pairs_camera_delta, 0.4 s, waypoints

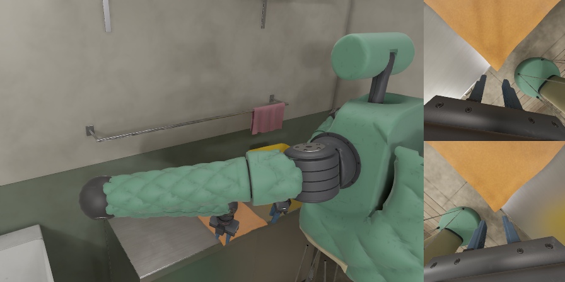R 281 350 1461, -24 83 50, -3 -52 86, 35. L 45 405 1320, -5 79 61, 88 32 -34, 35. Base. Camera 948, 3 -92 -40

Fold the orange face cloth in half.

R: position x=-13 y=+12 z=-10 rotation rx=+22.6 ry=-14.3 rz=-7.7 grip=+5 | L: position x=+14 y=+5 z=+6 rotation rx=+7.6 ry=+7.4 rz=+25.5 grip=+5
